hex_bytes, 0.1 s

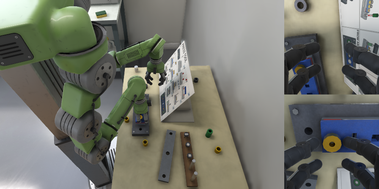R -38 845 541, 7 100 0, 0 0 100, 32, tips 18 -24 147, 18 24 146, -18 23 146, -18 -23 146. L 38 778 740, 0 100 0, 99 0 -17, 33, tips 19 25 147, 18 -24 146, -18 -24 147, -18 24 146. Base. Camera 927, -4 77 64, 100 5 0

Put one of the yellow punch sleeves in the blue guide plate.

80782D7FC7D07F2558BE4800800800800800800800800800800800800800800800800800800BD2800800800800800800800800800800800800800800800
